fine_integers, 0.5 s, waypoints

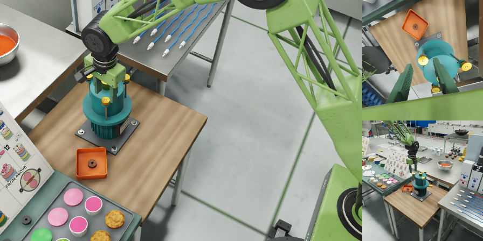R 884 61 264, 0 0 -100, 99 -11 0, 48. Base. Camera 417 723 1190, 19 -59 -78, -88 -45 12
88405,6098,26415,-23381,-20952,-66,4759,0,0,0

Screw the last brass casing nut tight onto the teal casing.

81698,6127,34810,-19915,-24298,50,10400,4,-10,1
